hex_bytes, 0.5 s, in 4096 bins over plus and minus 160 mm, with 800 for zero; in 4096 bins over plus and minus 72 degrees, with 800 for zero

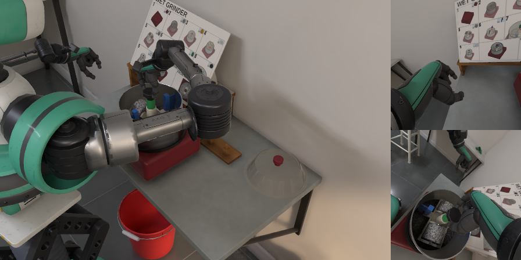R -147 785 1066, 0 100 -1, -65 1 76, 24, tips 15 21 124, 15 74 125, 7 45 63, -10 41 57, -21 41 52. L -370 854 1288, 42 91 7, -29 20 -94, 24, tips 15 -20 124, 15 -74 125, 6 -43 74, -10 -41 66, -21 -39 60. Base. Camera 1050, 0 67 75, 100 0 0

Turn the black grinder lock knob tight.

8067F680480C80ACF9EA080380C80A8038008098008008008048167F8800800800800800800800800800BF6800800800800800800800800800800800800800800800800800800
